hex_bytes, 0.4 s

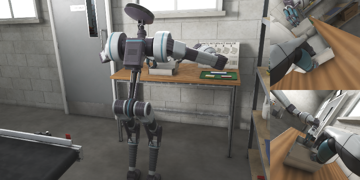R 407 553 2481, -46 84 28, -71 -54 45, 29, tips 21 33 154, 30 82 155, 6 82 154. L 148 654 2591, 3 100 -2, -91 4 41, 7, tips 22 -44 152, 30 -71 154, 6 -71 154. Base. Camera 1519, -2 33 95, 100 5 0

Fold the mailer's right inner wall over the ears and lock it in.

860A009D3807811800C5380C8087FC800800800800800800800800800800800800FFF800800800800800800800800800800800800
